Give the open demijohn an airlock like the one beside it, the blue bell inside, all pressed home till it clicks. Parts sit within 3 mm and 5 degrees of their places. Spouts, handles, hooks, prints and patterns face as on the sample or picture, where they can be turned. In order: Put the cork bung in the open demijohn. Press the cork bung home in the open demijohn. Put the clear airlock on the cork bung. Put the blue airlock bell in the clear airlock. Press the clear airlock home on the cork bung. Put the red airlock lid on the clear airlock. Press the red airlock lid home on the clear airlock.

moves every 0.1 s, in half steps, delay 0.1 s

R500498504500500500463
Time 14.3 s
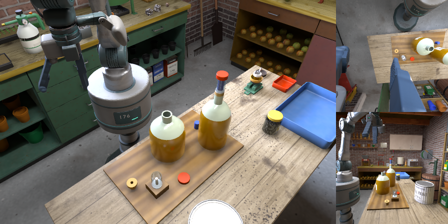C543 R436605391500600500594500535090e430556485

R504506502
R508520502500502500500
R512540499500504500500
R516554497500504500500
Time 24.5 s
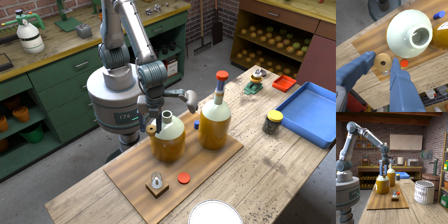C543 R485673412501600499600499495041e446558485

R543418554502502500500
R541428552
R536440546502502498500
R528456537
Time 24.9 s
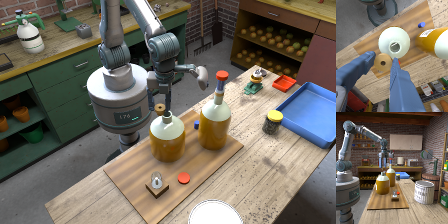C543 R494656423500600499600500494041e444554496

R519472529
R511490519500500500500
R504504510
R500514502
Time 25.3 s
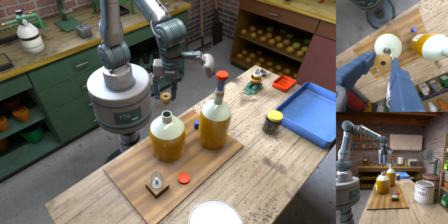C543 R499650430501600499600499493041e442553500

R498516500
R498510502
R496506502
hold
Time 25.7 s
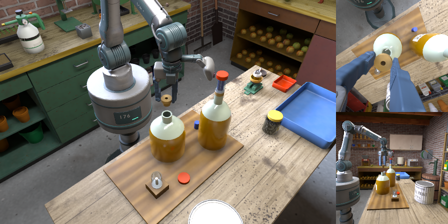C543 R499653430501600499600499493041e443554500

R498500502
hold
R498498502
hold
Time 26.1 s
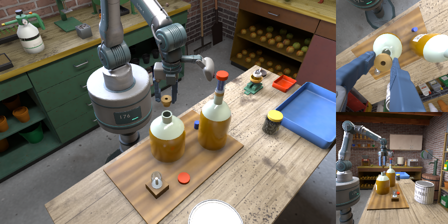C543 R499654430501600499600499493041e443554500

hold
hold
R496498502
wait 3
R498516502
R498536502
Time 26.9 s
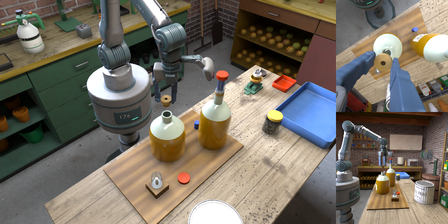C543 R499654430501600499600499493041e443554500

R498554502
R498558500
R498550502
R498536502
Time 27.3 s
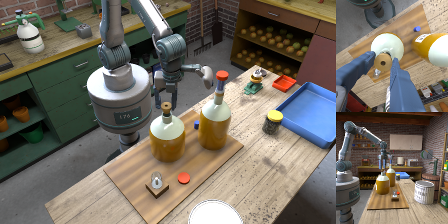C543 R499664430501600500600499493041e446555496

R498522502
R498514502
R496508502
hold
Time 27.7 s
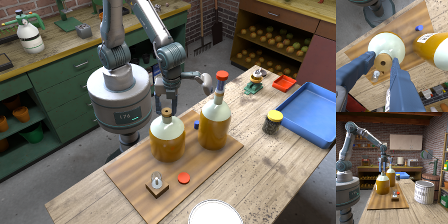C543 R499670430501600499600499493041e448556494

hold
R496498502500500500512
hold
hold
hold
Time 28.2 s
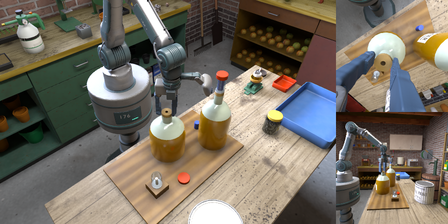C543 R499671430501600499600499493049e448556494

R496496502
R496484502
R496470502
R494466502
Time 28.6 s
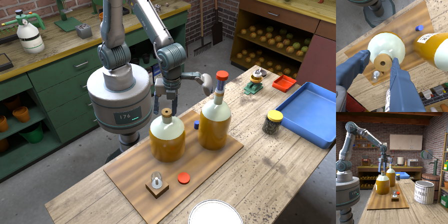C543 R499670430501600499600499493053e447555494

R490474500500502502500
R478484501
R470492503
R468504506
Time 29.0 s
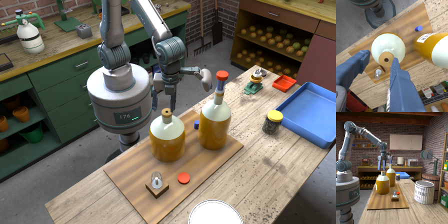C543 R497665430500600499600500492053e445555496

R476512503
R488518501
R496520500
R498520502
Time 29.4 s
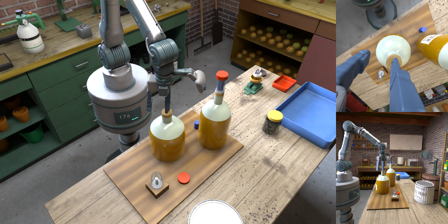C543 R493667430500600499600500492053e444554497

R498524502
R498530502
R498532502
hold
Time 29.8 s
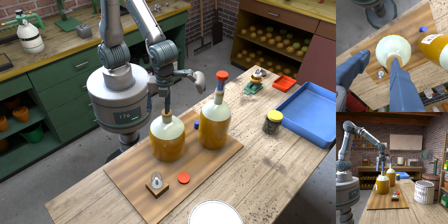C543 R492668430501600499600499492053e444554496

hold
R498516502
R498498502
R498472492
R495448476500498500500
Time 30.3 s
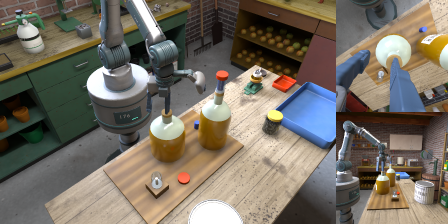C543 R492668430500600500600500492053e444554496

R491448444
R490468412500496500500
R489506396
R489538398498496500500
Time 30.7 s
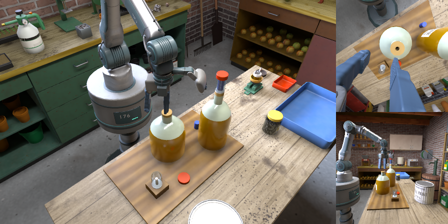C543 R492659419500600500600500494053e445556492

R489558406498496500500
R492568414498496500500
R492578420498496500500
R492582426498496500500
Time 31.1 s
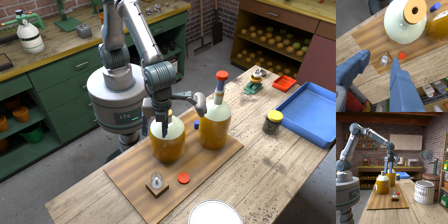C543 R490670398500600500600500497053e451563474

R491576438
R494566450498498500500
R496552466
R499542476
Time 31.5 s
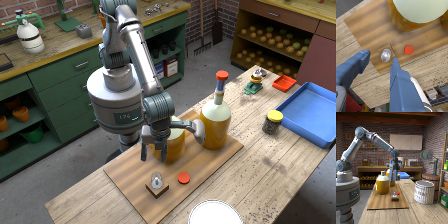C543 R489686384500600501600500499053e455574459

R500530490
R498520498
R498514502
R498512502
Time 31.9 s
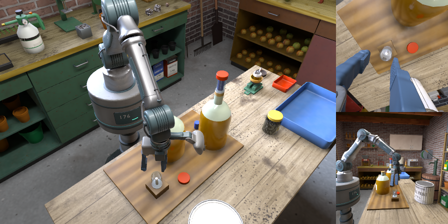C543 R489694380500600500600500499053e456578455

R500510502
R500504502
R500500502
hold
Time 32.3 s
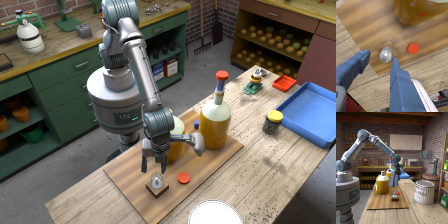C543 R489696380500600500600500499053e456579454

hold
R500512502
R500530502
R500552502
R500562500
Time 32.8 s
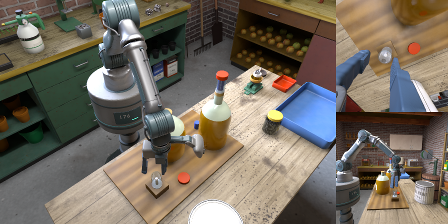C543 R489699381500600500600500499053e457580452

R500554502
R500536502
R498520502
R498512502
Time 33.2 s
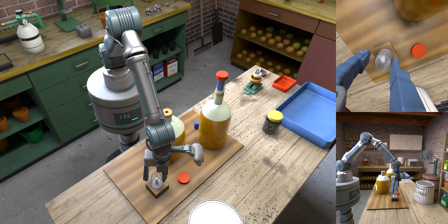C543 R489711380500600500600500499053e459585448

hold
hold
hold
hold
R500498502500500500460
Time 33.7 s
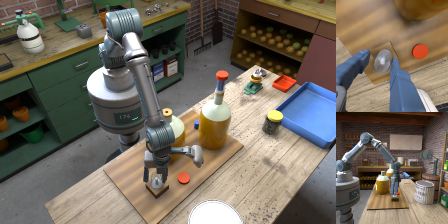C543 R489713380500600500600500499053e459586447

R500498502500500500460
R498498502500500500460
R498498502498500498460
R498496502498500498490
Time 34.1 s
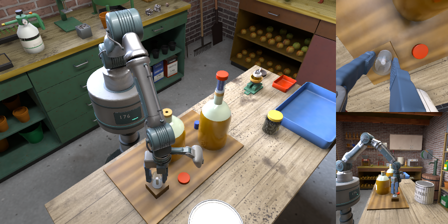C543 R489713380500600500600500499041e459586447

R500490502500500500490
R500480502500500500490
R500470502
R500460502
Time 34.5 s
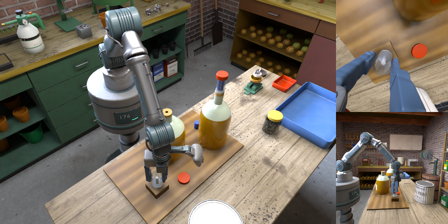C543 R489710380500600499600500499041e459585448

R500442506
R503422514
R503408530
R506406544502502500500
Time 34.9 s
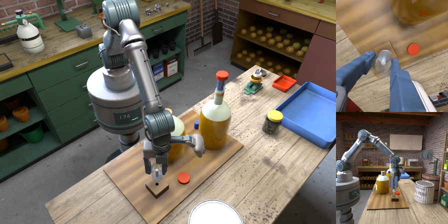C543 R490697382500600499600500499041e457579453

R511408554
R513410557502502502500
R513414563500504502500
R513416567
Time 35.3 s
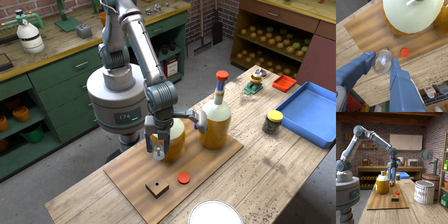C543 R492678393500600499600500498041e454568467

R511418570502502500500
R511418570502502500500
R513420569502504500500
R515420571
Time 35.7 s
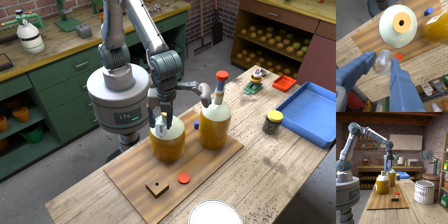C543 R495661408500600499600500495041e450560482

R515420571502502500500
R513422571502502498500
R511432564
R509446552502502500500
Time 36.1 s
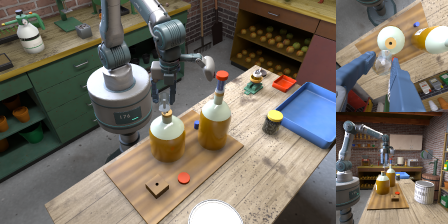C543 R498645422501600499600499494041e444554496

R508464538
R505480526
R501496516
R498508506
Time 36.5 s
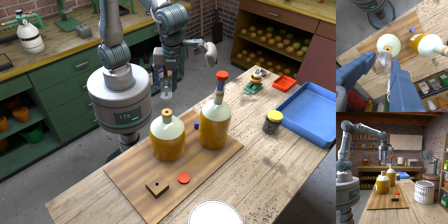C543 R499639429500600500600500493041e441553502

R498514502
R498514500
R498508502
R498504502
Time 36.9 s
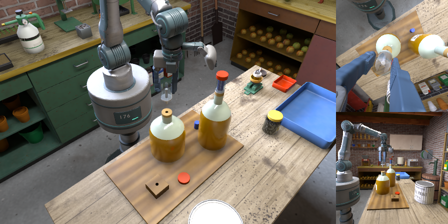C543 R499642430500600500600500493041e441553502

hold
hold
hold
R496518502
R496540502
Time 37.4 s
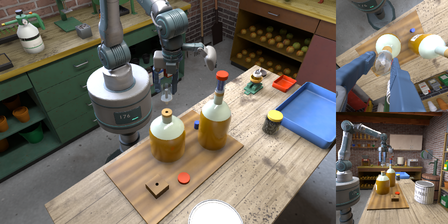C543 R499642430500600500600500493041e442553502

R498554502
R498554502
R498550502498500498500
R498542502
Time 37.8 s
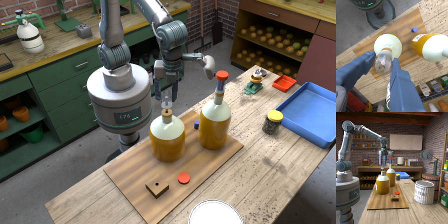C543 R499653430500600500600500493041e444554499

R498530502
R498520502
R498510502
hold
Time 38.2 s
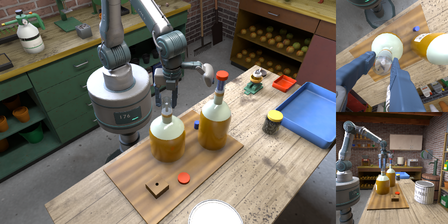C543 R499659430501600499600499493041e445554497

hold
R498508502502500498510
hold
hold
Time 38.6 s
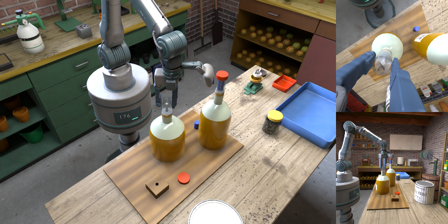C543 R499660430501600500600499493042e445554497

hold
R498488502
R500474502
R500458502
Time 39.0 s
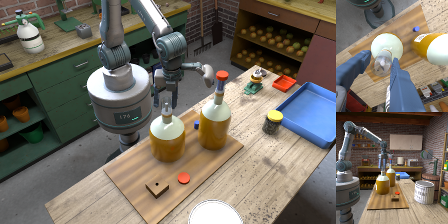C543 R499660430501600500600499493051e445554497

R500442502
R511434517498494500500
R530440545496484500500
R547466566494476498500
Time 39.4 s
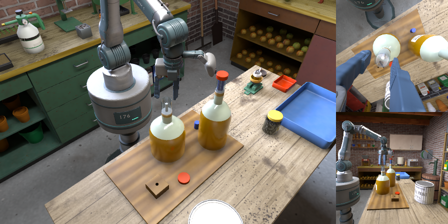C543 R501648432501600499600499496051e443553501

R556500573494470498500
R555532569494466498500
R553556562494462496500
R547570556494462496500
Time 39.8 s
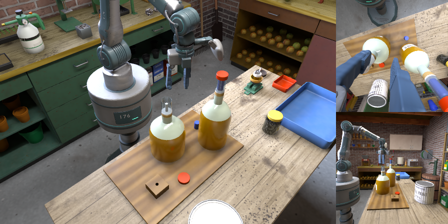C543 R513650447503600494598498519051e442552507

R540578550492464498500
R538584544492466498500
R536586538494468498500
R532588535496476498500
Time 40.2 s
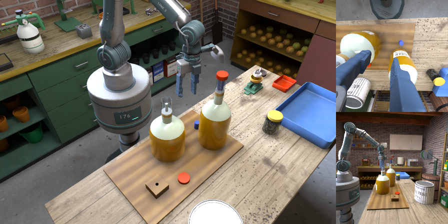C543 R522667457505599489590500544051e448553506

R530590533496484498500
R528592531498492498500
R525594527
R521588523
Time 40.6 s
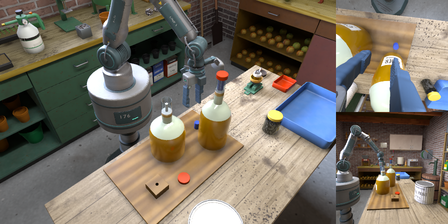C543 R529687463507599488585501553051e460557502

R517576519
R513562515
R509550512
R504536508
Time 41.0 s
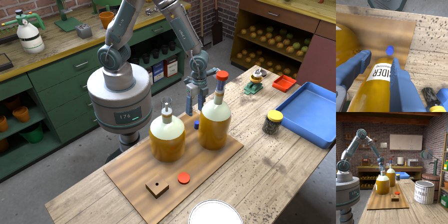C543 R533703467507599488585501553051e473563498

R500524504
R498516502
R496512502
R496510502
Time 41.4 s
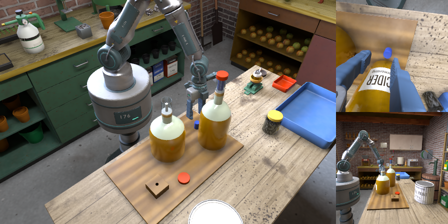C543 R534709468507599488585500553051e478566497

R498506500
hold
hold
hold
R496512502500500500488
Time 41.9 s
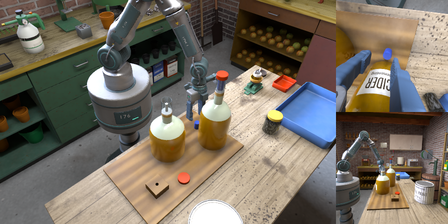C543 R534710467507599488585500553051e479567496

R496530502
R498550502
R498558500
R496550500
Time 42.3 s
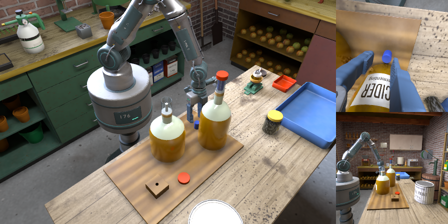C543 R533716468507599488585500553039e484570494

R496534502
R496520502
R494510500
R494504498
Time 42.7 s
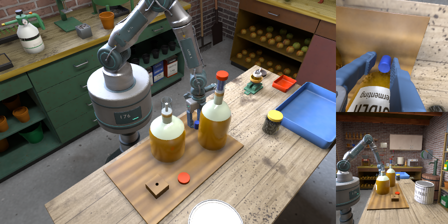C543 R533725468507599488585500553039e490576491

R494500498
hold
hold
hold
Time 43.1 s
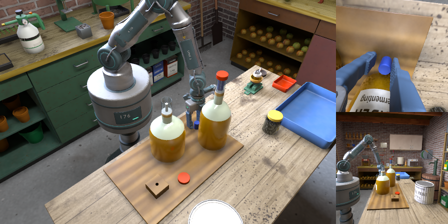C543 R533726467507599488585500553039e490576491

R498496500500500500483
hold
hold
hold
R498494502
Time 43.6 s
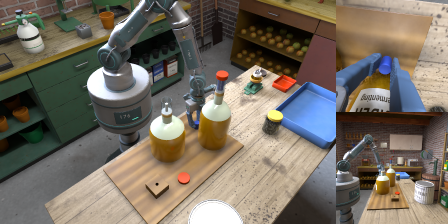C543 R533726467507599488585500553027e490576491

R498486502
R496468500
R490444498500502500500
R484420493500504500500
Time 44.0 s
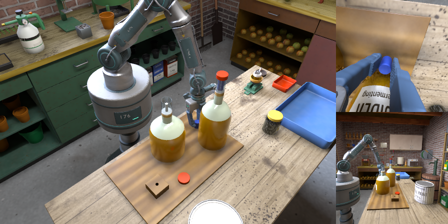C543 R533723467507599488585500553027e488574492

R475402487500506500500
R471392483500508500500
R467390480500508500500
R465392476500508502500
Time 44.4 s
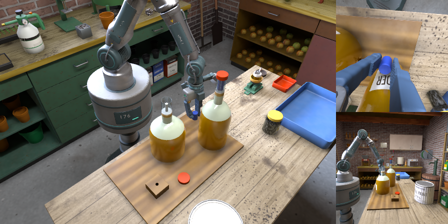C543 R529704464507599488587500549027e472563497

R463394474500510502500
R461396472500512500500
R458396468500512500500
R456396466500510502500
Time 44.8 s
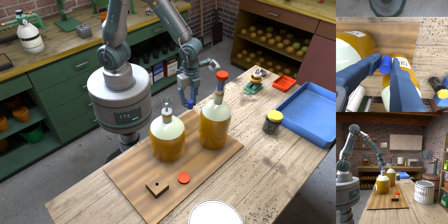C543 R521682459507599488590499543027e454555503

R456398462498510502500
R456402460498512500500
R454404456500512500500
R450406452500510502500
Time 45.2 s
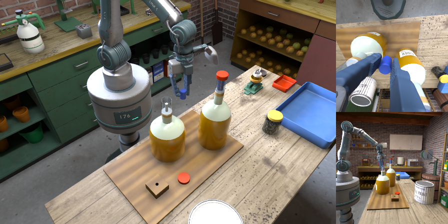C543 R513661451506599487593499536027e441552509

R449410446500508502500
R451422446498508502500
R458438450498506502500
R466458460498504500500
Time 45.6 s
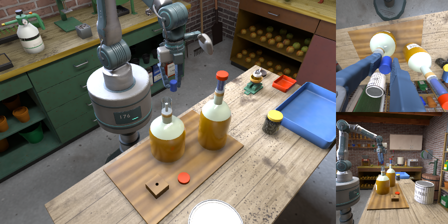C543 R503642440505599487596499530027e434551512

R474476467
R483492479
R492506490500502502500
R496512500
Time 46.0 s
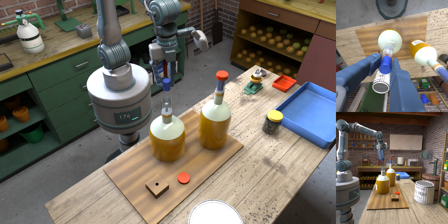C543 R497636432505599487596499528027e434551512

R498514502
R498510504
R498506502
R498502502
